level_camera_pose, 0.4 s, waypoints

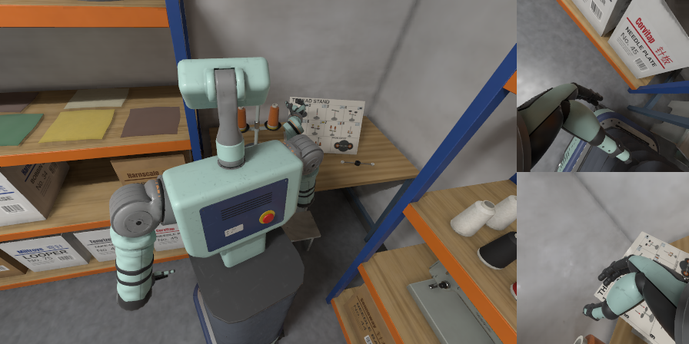R 191 557 1038, -42 0 91, 91 1 42, 44, tips 13 11 105, 18 68 105, 4 67 105. L -354 1151 466, 77 43 47, 56 -81 -18, 81, tips 13 10 103, 18 -89 104, 3 -89 105. Base. Camera 1657, 4 70 71, 100 -6 0
R548639510458500591591501542044t500500500i500500500m500500500 L412788367577543547556419482081t500500500i500500500m500500500 B500500500

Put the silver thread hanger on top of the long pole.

R548639509458500591591501542044t501500500 L411788367577543547556419482081 B478439500
